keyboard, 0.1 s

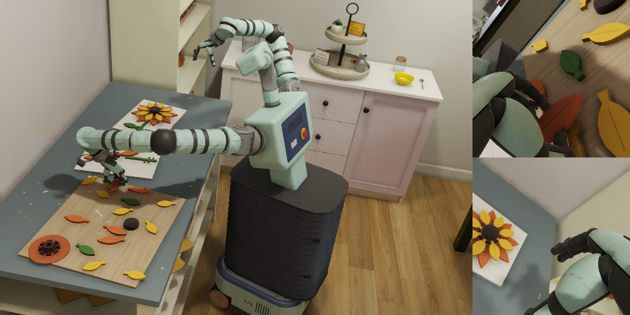R -55 874 2036, 0 100 0, -87 0 50, 81, tips 13 -10 103, 18 89 104, 3 90 105. L -334 1141 1448, 1 100 -1, -99 2 14, 17, tips 14 -19 91, 14 -59 92, 5 -37 54. Base. Camera 1173, 6 56 83, 100 -10 0

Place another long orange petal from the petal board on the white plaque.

L> a7 w22 q4 x15
